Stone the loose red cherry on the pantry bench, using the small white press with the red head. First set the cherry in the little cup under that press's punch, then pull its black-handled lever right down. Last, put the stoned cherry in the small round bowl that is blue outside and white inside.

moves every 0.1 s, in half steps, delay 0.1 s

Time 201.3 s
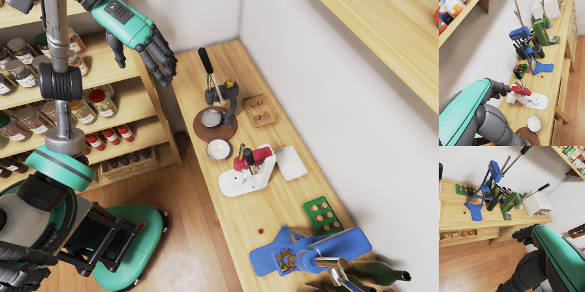C562 R424586251501600500591500458096t515488623i521606624m504606625r487607622l472604602e358600224 L458582339500600500409500542096t515512623i521394624m504394625r487393622l472396602e394604352

hold
Lm500502500
Li498500500m500519499r500511501l500502501
Li496500500m500544485r500542494l502524507
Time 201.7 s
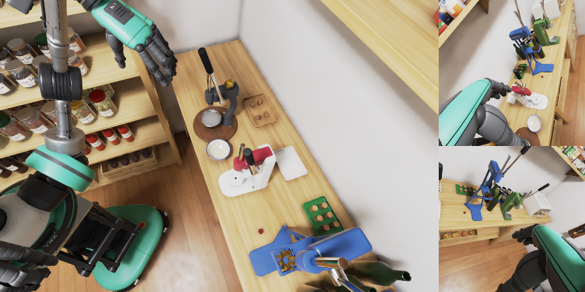C562 R424586251501600500591500458096t515488623i521606624m504606625r487607622l472604602e358600224 L458582339500600500409500542096t515512623i521394624m504395625r487393622l472396602e394604352

Li495500500m502555462r502564467l506554496
Lm502542456r503552448l507562468
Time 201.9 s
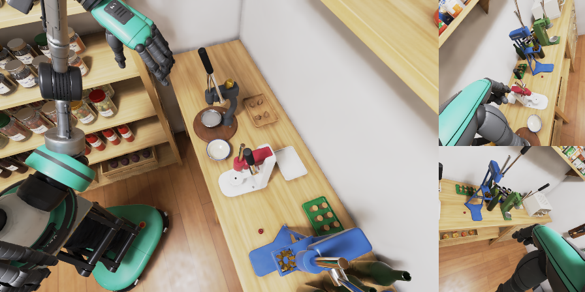C562 R424586251501600500591500458096t515488623i521606624m504606625r487607622l472604602e358600224 L458582339500600500409500542086t515512623i518395624m504427618r487422620l473410608e394604352

Li498500500m502518468r502525456l504538454
Lr501504479l502512463
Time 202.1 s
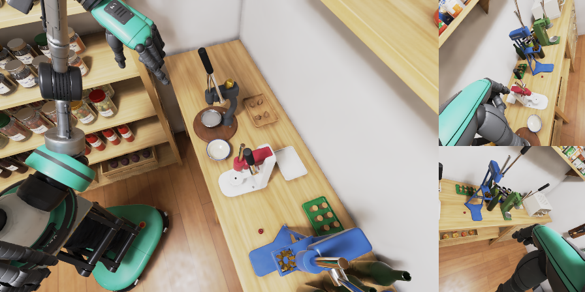C562 R424586251501600500591500458096t515488623i521606624m504606625r487607622l472604602e358600224 L458582339500600500409500542072t515512623i516396624m506455585r490460581l478459587e394604352

Lm500501494r500500495l500500484
Lm500500496r500499495l501500494
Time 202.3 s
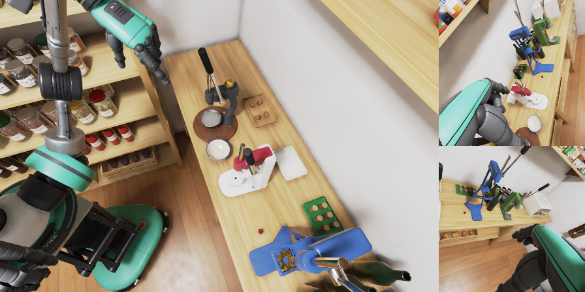C562 R424586251501600500591500458096t515488623i521606624m504606625r487607622l472604602e358600224 L458582339500600500409500542072t515512623i516395624m506456578r490461571l479461562e394604352

R498492502e500494502 L498492502e502496502
R495478503e495480503 L493478503m500500498r500500498e501484504
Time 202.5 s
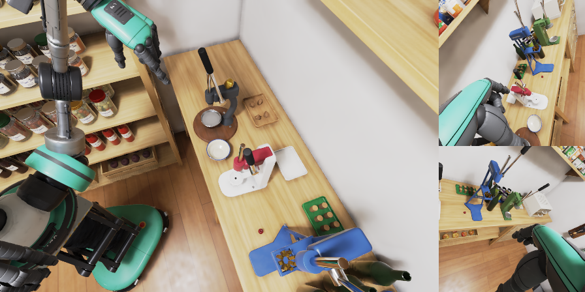C562 R424586251501600500591500458096t515488623i521606624m504606625r487607622l472604602e358600224 L458582339500600500409500542072t515512623i516395624m506456575r490460568l479462560e394604352

R493460503e493464507 L493460503r500500499e501466506
R494448501498500498500e495456515 L493448503500500498500e500454500
